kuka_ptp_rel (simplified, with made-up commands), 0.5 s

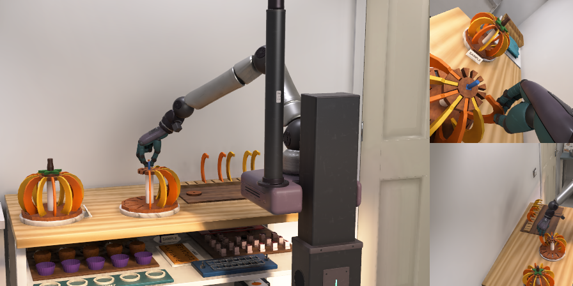R joints 1 51 43 83 -14 22 -50, 585 341 152, 22 -1 -98, 21 98 4, 3, tips 15 39 125, 24 57 126, 6 57 125, -10 41 62, -21 39 56. Torso joints 771. Base. Camera -1805 968 637, 93 -34 -17, -34 -94 0

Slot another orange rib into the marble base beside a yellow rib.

PTP_REL {A1 -0.04, A2 0.33, A3 -0.16, A4 0.23, A5 -0.12, A6 -0.51, A7 -0.08}
GRIP(0.0)
